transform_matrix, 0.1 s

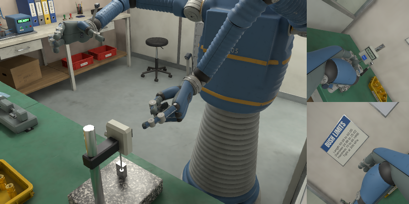R 725 -467 464, 43 90 -8, 90 -42 12, 154, tips 26 -17 196, 37 167 199, 7 168 200, -22 168 194. L 725 -113 242, 67 -70 -24, -66 -71 24, 0, tips 56 -124 151, 50 -176 193, 9 -65 103, -19 -60 95. Camera 1391 442 773, -69 -53 -50, -61 79 0
right matrix: -0.070 0.900 0.431 0.725 0.121 -0.421 0.899 -0.467 0.990 0.115 -0.080 0.464; gripper: 0.154; thumb: 0.026 -0.017 0.196; index: 0.037 0.167 0.199; middle: 0.007 0.168 0.200; ring: -0.022 0.168 0.194
left matrix: 0.339 -0.664 0.666 0.725 -0.004 -0.709 -0.705 -0.113 0.941 0.236 -0.243 0.242; gripper: 0.000; thumb: 0.056 -0.124 0.151; index: 0.050 -0.176 0.193; middle: 0.009 -0.065 0.103; ring: -0.019 -0.060 0.095

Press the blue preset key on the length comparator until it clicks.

right matrix: -0.071 0.900 0.429 0.725 0.122 -0.419 0.900 -0.466 0.990 0.116 -0.081 0.465
left matrix: 0.342 -0.666 0.663 0.727 -0.003 -0.706 -0.708 -0.117 0.940 0.240 -0.243 0.240
